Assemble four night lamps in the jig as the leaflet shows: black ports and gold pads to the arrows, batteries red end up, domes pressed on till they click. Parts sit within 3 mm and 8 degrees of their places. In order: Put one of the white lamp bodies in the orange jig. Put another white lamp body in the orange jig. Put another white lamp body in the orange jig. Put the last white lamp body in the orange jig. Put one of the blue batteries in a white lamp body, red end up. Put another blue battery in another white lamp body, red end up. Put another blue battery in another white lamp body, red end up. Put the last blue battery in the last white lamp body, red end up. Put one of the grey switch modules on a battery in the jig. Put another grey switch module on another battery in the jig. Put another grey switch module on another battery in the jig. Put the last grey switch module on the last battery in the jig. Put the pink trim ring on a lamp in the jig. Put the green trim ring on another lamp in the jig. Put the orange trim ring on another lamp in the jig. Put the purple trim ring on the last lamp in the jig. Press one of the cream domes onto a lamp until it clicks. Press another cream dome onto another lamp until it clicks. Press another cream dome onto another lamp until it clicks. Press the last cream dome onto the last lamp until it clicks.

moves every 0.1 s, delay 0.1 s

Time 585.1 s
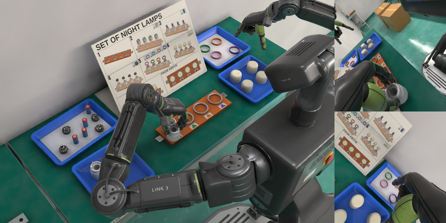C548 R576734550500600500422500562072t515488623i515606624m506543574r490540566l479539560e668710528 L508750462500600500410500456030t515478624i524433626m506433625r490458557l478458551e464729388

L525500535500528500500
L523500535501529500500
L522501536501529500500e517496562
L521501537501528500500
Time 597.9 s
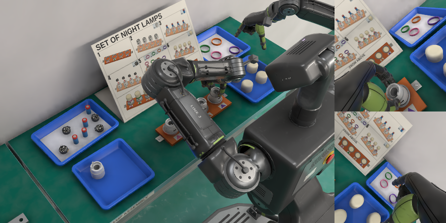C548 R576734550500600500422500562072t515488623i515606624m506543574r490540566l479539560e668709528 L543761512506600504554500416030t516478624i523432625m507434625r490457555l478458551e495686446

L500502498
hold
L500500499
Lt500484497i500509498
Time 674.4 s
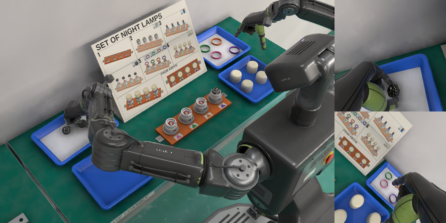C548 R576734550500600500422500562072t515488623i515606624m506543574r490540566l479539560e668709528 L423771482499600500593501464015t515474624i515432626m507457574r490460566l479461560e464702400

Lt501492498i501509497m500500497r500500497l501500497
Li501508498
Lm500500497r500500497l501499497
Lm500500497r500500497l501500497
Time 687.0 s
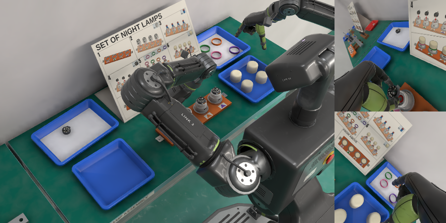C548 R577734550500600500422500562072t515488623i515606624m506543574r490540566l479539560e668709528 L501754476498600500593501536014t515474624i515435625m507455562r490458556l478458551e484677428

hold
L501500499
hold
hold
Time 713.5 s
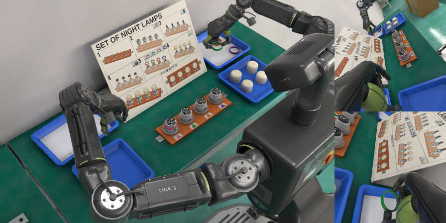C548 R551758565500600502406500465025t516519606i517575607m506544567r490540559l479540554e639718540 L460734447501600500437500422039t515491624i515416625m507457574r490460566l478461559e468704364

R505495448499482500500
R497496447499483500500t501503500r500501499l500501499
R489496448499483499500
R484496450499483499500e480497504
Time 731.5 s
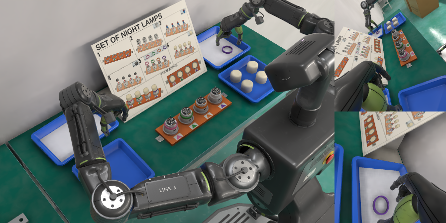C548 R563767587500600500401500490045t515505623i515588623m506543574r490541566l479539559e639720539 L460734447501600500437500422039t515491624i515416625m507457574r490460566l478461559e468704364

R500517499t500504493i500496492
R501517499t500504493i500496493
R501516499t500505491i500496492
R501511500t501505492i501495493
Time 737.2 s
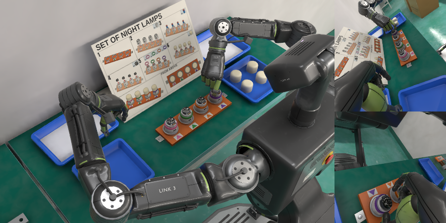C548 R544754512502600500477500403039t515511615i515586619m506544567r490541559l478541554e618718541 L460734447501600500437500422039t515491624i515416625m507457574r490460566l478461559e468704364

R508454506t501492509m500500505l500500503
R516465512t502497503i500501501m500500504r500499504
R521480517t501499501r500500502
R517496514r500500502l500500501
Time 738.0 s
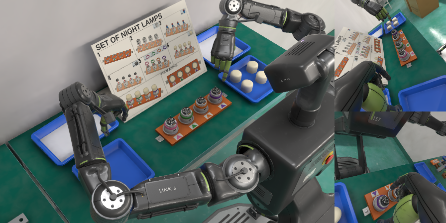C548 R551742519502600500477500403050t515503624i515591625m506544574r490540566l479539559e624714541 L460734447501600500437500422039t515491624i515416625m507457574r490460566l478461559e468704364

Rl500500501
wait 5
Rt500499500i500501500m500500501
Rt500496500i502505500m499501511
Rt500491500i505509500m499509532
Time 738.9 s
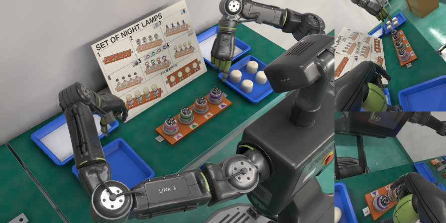C548 R551742519502600500477500403052t515501624i516593625m506544577r490540566l479539560e624714541 L460734447501600500437500422039t515491624i515416625m507457574r490460566l478461559e468704364

Rt500488499i506512499m499537546
Rt500489499i506507500m501559538
Ri504506499m501546518
Rm501528502
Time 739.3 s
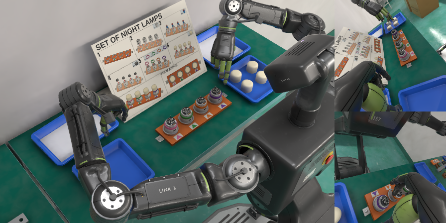C548 R551742519502600500477500403096t515488623i523605625m506595626r490540566l479539560e624714541 L460734447501600500437500422039t515491624i515416625m507457574r490460566l478461559e468704364

Rm500511499
hold
hold
hold
R509501504t500515502i500488501m500488500
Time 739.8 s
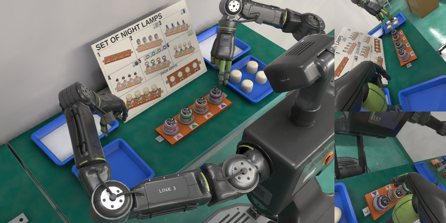C548 R551742519502600500477500403096t515487623i524606624m506606625r490540566l479539560e624714541 L460734447501600500437500422039t515491624i515416625m507457574r490460566l478461559e468704364

R517504509
R527507514t500508501i500488500m500489500e525502499
R536509519t500503500i500496500e535501497
R542511523i500499500m500499500
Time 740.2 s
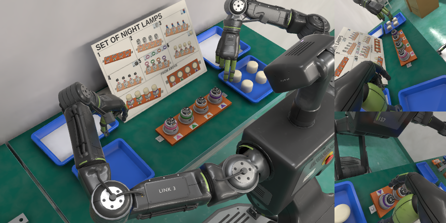C548 R560745523502600500477500403078t515500625i523592625m506594625r490540566l479539560e634715540 L460734447501600500437500422039t515491624i515416625m507457574r490460566l478461559e468704364

R545512525500500501500t500506501i500498501m500498500r500500498l500500498
R546513525t500499500i500499500m500499500r499500500l501500500
R544514524t500503500i500497500m500497500r500500499l500500499
R540516522500499500500t500504500i500497500m500497500r500500497l500500497
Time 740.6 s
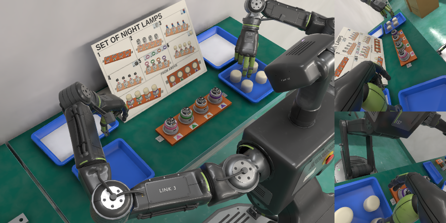C548 R579751534500600500477500403074t515503625i523591626m506592626r490540565l479539559e651718536 L460734447501600500437500422039t515491624i515416625m507457574r490460566l478461559e468704364

R534518518i500497500l501500497
R523516512500500500500t500498500i500501500m500499500r500500502l500500501
R512513506t500496499i500503500m500501500r500500502l500500502
R505508502r500500502
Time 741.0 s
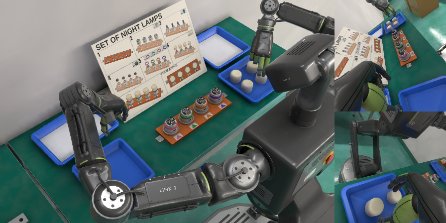C548 R591758541500600499478499403069t515505625i523589626m506589626r490540564l479539558e658719533 L460734447501600500437500422039t515491624i515416625m507457574r490460566l478461559e468704364

Rr500500501l500500501
hold
hold
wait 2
R499498499
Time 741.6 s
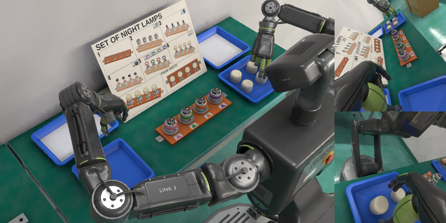C548 R592759541500600500478500403073t515502624i523591626m506590625r490540566l478539559e659720533 L460734447501600500437500422039t515491624i515416625m507457574r490460566l478461559e467704364

hold
R500499499
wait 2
R502503499t500506500i500497500m500495500
R502507498
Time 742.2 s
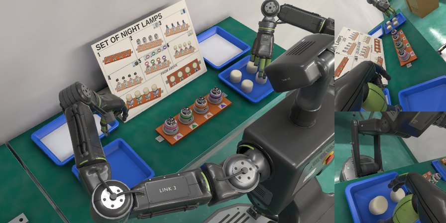C548 R592760541500600500478500403072t515503624i523590626m506590626r490540566l478539559e658720533 L460734447501600500437500422039t515491624i515416625m507457574r490460566l478461559e468704364

R502511498i500497500m500495500
R501514499t500505500i500497500m501495500
R501514500t500505500i500496500m501495500
R501513500t500505500m500495500e502500499
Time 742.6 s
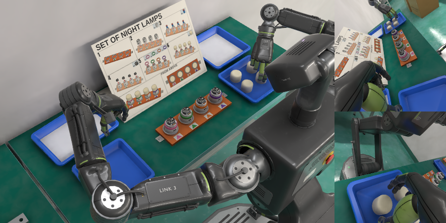C548 R592766541500600499478499403059t515510624i523586626m507582626r490540566l478539559e659721533 L460734447501600500437500422039t515491624i515416625m507457574r490460566l478461559e468704364

R500510499t500504500i500496500m500495500
R500506499t500504500i500496500m500495500
Rt500504500i500496500m500495500
Rt500504500i500496500m500494500
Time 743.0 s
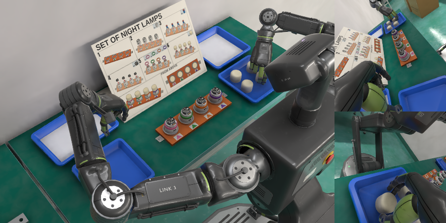C548 R592769541500600499478500403049t515515624i523581626m506576626r490540566l478539559e659721533 L460734447501600500437500422039t515491624i515416625m507457574r490460566l478461559e468704364

Rt500504500i500495500m500494500
Rt500504500i500495500m500494500
Rt500499500i500494500m500499500
R501498500i500494500
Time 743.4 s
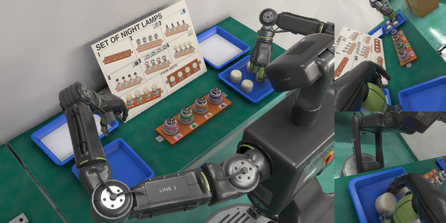C548 R592769541500600499478500403041t515517625i523575626m506572626r490540566l478539559e659721533 L460734447501600500437500422039t515491624i515416625m507457574r490460566l478461559e468704364

R501491500i500494500
R500482499i500494500
R497472497t500502500i500498500m500498500
R492465493t501514498i500495498m500493498r500501499l501500499
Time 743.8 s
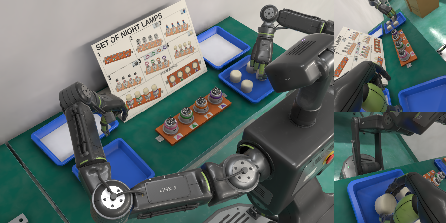C548 R592762541500600500477500403041t515515624i523570626m506572626r490540566l478539559e659720533 L460734447501600500437500422039t515491624i515416625m507457574r490460566l478461559e468704364

R481466485t501523496i499491498m500490497r500500497l501500497
R470473477t502524495i499489497m499490496
R462481472t502524495i499488497m499489496r500500497e475495510
R460489470i498487497m499488496r500500497l501501498e471495510
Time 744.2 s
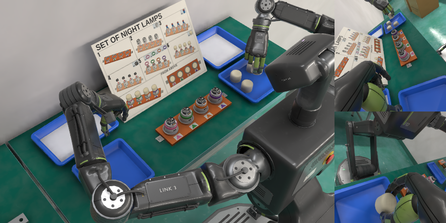C548 R580751532500600500478500403036t515518624i524570625m506570625r490540563l479539557e650717537 L460734447501600500437500422039t515491624i515416625m507457574r490460566l478461559e468704364

R459494469t502525494i498487497m500488496l501501498e469498509
R460496468t502523495m500489497r500500497l500500498e466499508
R460496469t502527493i499486496m500488496l500500498
R460496469t503530492i498485496m500486495r500501497l500500498
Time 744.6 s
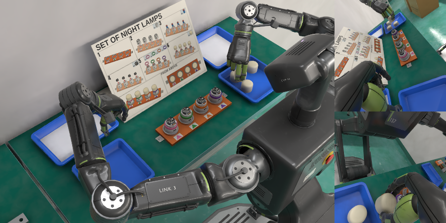C548 R562749519501600500478500403036t515518624i524569626m506569625r490540559l479540554e635717540 L460734447501600500437500422039t515491624i515416625m507457574r490460566l478461559e467704364

R460496469t503533490i498483495m500485494l500501498
R460496469l500501498e459495501
R460496470r499501499
R460496470r499501499l500501499
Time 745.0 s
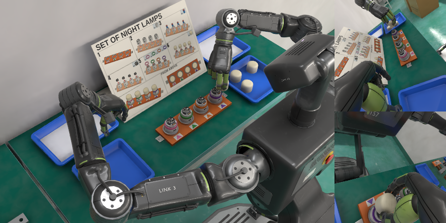C548 R544747506501600500478500403036t515519624i524569625m506569625r490541557l479541552e617715541 L460734447501600500437500422039t515491624i515416625m507457574r490460566l478461559e468704364

R460496469
R460496469e458495490
R460496470t504532490r500501499e459492487
R460496470
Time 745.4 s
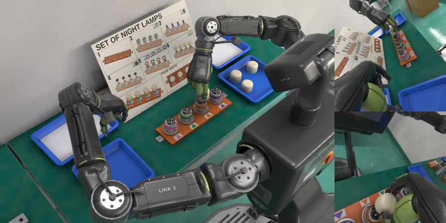C548 R525746492501600499478500403036t515519624i524569625m506569625r490542556l478542551e597713536 L460734447501600500437500422039t515491624i515416625m507457574r490460566l478461559e468704364

R461498470
R461498470
R465502473t503529492i497484496m499486495r500501500
R470506477t503532490i497483495m499485494e470498479
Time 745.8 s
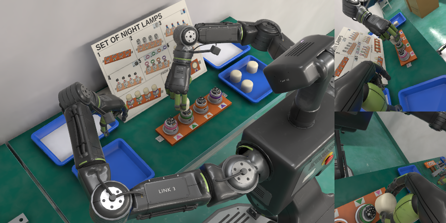C548 R508746480501600500478500403036t516519624i524570626m506569625r490543556l478542551e579712527 L460734447501600500437500422039t515491624i515416625m507457574r490460566l478461559e468704364

R480509484
R490509492
R498506497t502529492i498484495m500486495
Rt502523495i499487497m500489497r500500499
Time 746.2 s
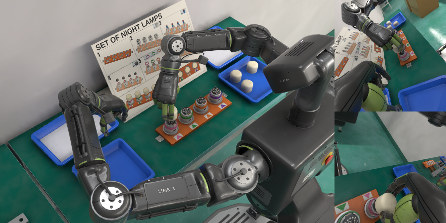C548 R502750475501600499478500403036t516519624i523570626m506569625r490543556l478542551e574713523 L460734447501600500437500422039t515491624i515416625m507457574r490460566l478461559e468704364

hold
R501499500
hold
R501501499
R502504498
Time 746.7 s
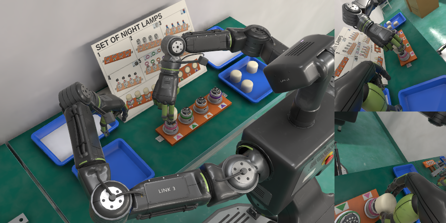C548 R502750475500600499478500403036t516518624i524569626m506569626r490543556l478542551e574713523 L460734447501600500437500422039t515491624i515416625m507457574r490460566l478461559e468704364

R502506498
R502508500
R501509500
R501509500
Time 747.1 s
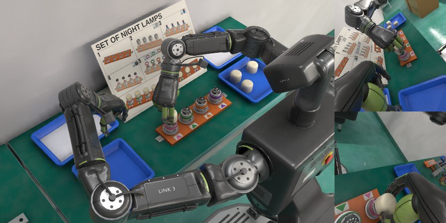C548 R502753475500600500477500403036t516518625i524569626m506569626r490543556l478542551e574715523 L460734447501600500437500422039t515491624i515416625m507457574r490460566l478461559e468704364

R501507500
R502506500
R502505500
R502504500
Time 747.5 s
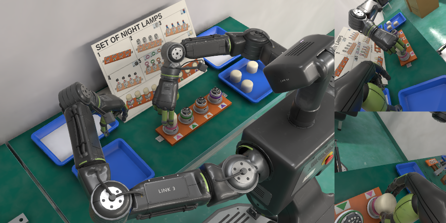C548 R502757475500600500478500403036t516518625i524569626m506569626r490543556l478542551e574717523 L460734447501600500437500422039t515491624i515416625m507457574r490460566l478461559e468704364

R501504500
R501505500
R501507500t502527493i498486496m500488496
R501510500t502530491i497484495m500487495
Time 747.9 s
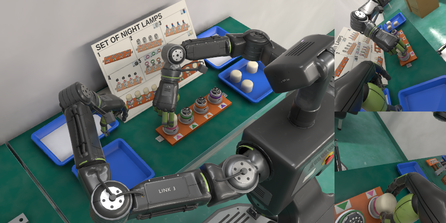C548 R502758475500600499478499403036t516518624i524569626m506569625r490543556l478542551e574718523 L460734447501600500437500422039t515491624i515416625m507457574r490460566l478461559e468704364

R501511500t502533490i497483495m500486495
R501512500501500500500i498484495m500486494
R501512501
R501512501
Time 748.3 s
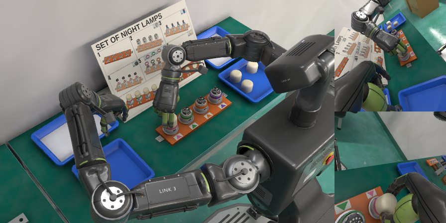C548 R502759474499600500478500403036t515517624i524568625m506568624r490543556l478542551e574719523 L460734447501600500437500422039t515491624i515416625m507457574r490460566l478461559e467704364

R501512502
R501511502
R501508502
R501504502
R501501502
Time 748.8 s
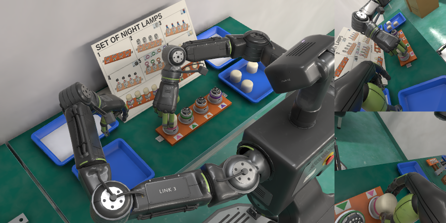C548 R502759474499600500477500403036t515517624i524568625m506568624r490543556l478542551e574719523 L460734447501600500437500422039t515491624i515416625m507457574r490460566l478461559e467704364

R501499501
R501498501
hold
hold
R502500501t501517497i499492498m500493498
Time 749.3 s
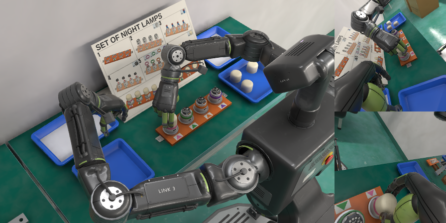C548 R502758474500600500478500403036t515517624i524568625m506568624r490543556l478542551e574719523 L460734447501600500437500422039t515491624i515416625m507457574r490460566l478461559e468704364

Rt500499500i500499500m500499500
Rt500498500i500502500m500502500
R501498501t500496500i500504500m500504500
R501491501t500492499i500512500m500511500r500499502l500499501e498491499
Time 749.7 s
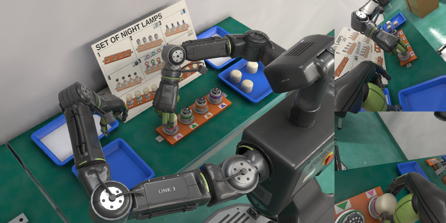C548 R502759475500600500478500403040t515515624i524570625m506570624r490543556l478542551e574719523 L460734447501600500437500422039t515491624i515416625m507457574r490460566l478461559e468704364

R502483501t500485499i500523499m500523500r500498506l501497503
R508475505t500489500i499518500m500518501r500499504l501498505
R515472513t500494500i499509500m500510500r500497504
R525480525m500501500r500499505l500500502
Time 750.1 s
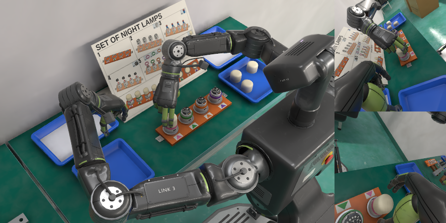C548 R504751477500600500478500403074t515502624i524591625m507591625r490541560l479539555e577713525 L460734447501600500437500422039t515491624i515416625m507457574r490460566l478461559e468704364

R533492533t500501500l500500502e532498521
R537500537r500501504e537503522
R538502538l500500502e539505520
R537503537l500500502e537505515
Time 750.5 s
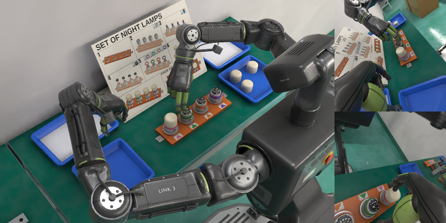C548 R517748491499600500477500403073t515503624i524591625m507591625r490540565l479539557e593714535 L460734447501600500437500422039t515491624i515416625m507457574r490460566l478461559e468703364

R536504536e537505514
R536504537e536505511
R536503537e537503509
R537504538
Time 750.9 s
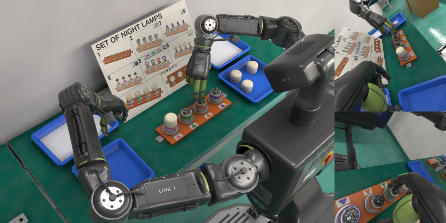C548 R533750507499600500477500403073t515503624i524591625m507591625r490540566l478539559e610716540 L460734447501600500437500422039t515491624i515416625m507457574r490460566l478461559e468704364

R537504538
R537504538
R536504537
R536505537e529500500
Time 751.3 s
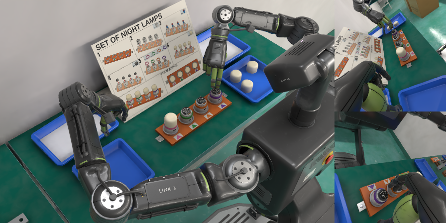C548 R548752523499600500477500403073t515503624i524591625m507591625r490540566l478539559e625718541 L460734447501600500437500422039t515491624i515416625m507457574r490460566l478461559e468704364

R536506537e527499499
R533508533e524500498
R528512528
R518513519
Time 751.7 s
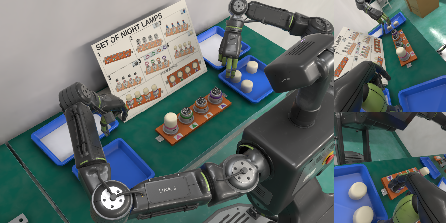C548 R563755538499600500477500403073t515503624i524591625m507591625r490540566l478539559e635719540 L460734447501600500437500422039t515491624i515416625m507457574r490460566l478461559e468704364

R510512509
R504507503
R501501501501501500500
hold
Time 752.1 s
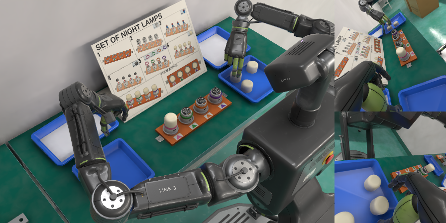C548 R567760542500600500477500403073t515503624i524591625m507591625r490540566l478539559e637720540 L460734447501600500437500422039t515491624i515416625m507457574r490460566l478461559e468704364

R501499499
Rt500507500i500494500m500495500
R501503499
R500507499499499500500t500506500i500494500m500495500
